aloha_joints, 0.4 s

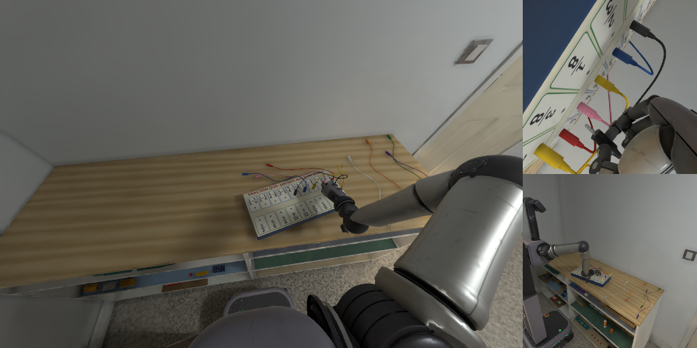R joints 125 52 -10 119 -40 65 -96, 472 -352 97, 69 -62 -38, 67 75 0, 1, tips 14 29 90, 16 46 91, 5 38 53, -8 36 47. Torso joints 788. Base. Head -8 52. Camera 125 -13 674, 61 -8 -79, -14 -99 0
[2.187, 0.909, -0.168, 2.077, -0.690, 1.130, -1.668, 0.01, 0.014, 0.029, 0.090, 0.016, 0.046, 0.091, 0.005, 0.038, 0.053, -0.008, 0.036, 0.047, 0.788, 0.000, 0.000, 0.000, -0.140, 0.909]

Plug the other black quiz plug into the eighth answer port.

[2.164, 0.910, -0.151, 2.060, -0.689, 1.134, -1.669, 0.00, 0.017, 0.044, 0.081, 0.019, 0.031, 0.080, 0.005, 0.037, 0.053, -0.008, 0.036, 0.047, 0.788, 0.000, 0.000, 0.000, -0.140, 0.909]
